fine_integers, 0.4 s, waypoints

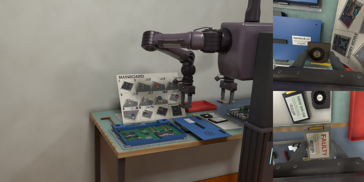R 329 -134 106, 1 0 -100, 100 0 1, 69. L 330 171 104, 1 0 -100, 100 -1 1, 61. Base. Camera -1034 1050 570, 90 -37 -24, -37 -93 2
32859,-13351,10567,22183,22149,24,6895,32979,17146,10418,22250,22095,61,6060,0,0,0

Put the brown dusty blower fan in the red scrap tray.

33527,-13834,10367,22308,22193,78,5912,33647,16663,10218,22317,22072,25,5121,64,-61,-11
